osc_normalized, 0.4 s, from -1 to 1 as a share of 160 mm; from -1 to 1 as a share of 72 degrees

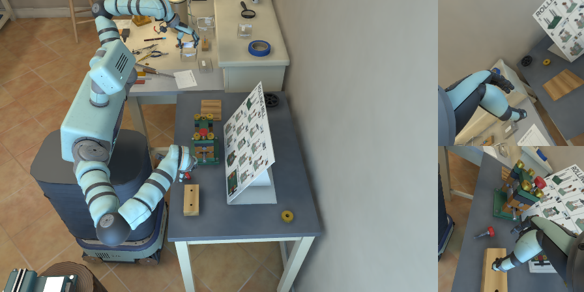R 439 -175 110, -16 -8 -98, 52 84 -15, 47, tips 13 -1 105, 13 79 105, 6 37 62. L 397 391 296, 0 1 -100, -98 -18 0, 48, tips 13 -9 104, 17 -69 106, 4 -70 105. Base. Camera 585 -910 1113, -3 66 -75, 100 4 0

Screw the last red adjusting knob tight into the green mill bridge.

[-0.012, 0.029, -0.021, -0.014, 0.012, 0.083, -0.03, 0.000, 0.035, 0.000, 0.000, -0.030, 0.000, 0.000, 0.000, 0.000, -0.001, 0.003, -0.001, 0.000, 0.000, 0.000, -0.20, 0.000, 0.000, 0.000, 0.000, 0.000, 0.000, 0.000, 0.000, 0.000, 0.000, 0.000, 0.000]
